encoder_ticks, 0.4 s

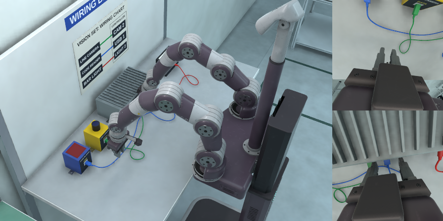R joints -11 48 3 98 -16 13 26, 554 -107 873, 31 0 -95, 0 -100 0, 60. L joints 14 8 41 90 13 36 -25, 443 254 952, 11 -11 -99, -1 -99 11, 19. Torso joints 702. Base. Camera -241 1128 2312, 33 -62 -71, -87 -49 2
1924,2600,2081,3168,1868,2192,2339,60,2208,2143,2516,3078,2197,2457,1767,19,702,0,0,2048

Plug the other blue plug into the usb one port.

1908,2426,2097,3322,1850,2197,2372,60,2208,2143,2516,3077,2197,2457,1768,19,702,0,0,2048
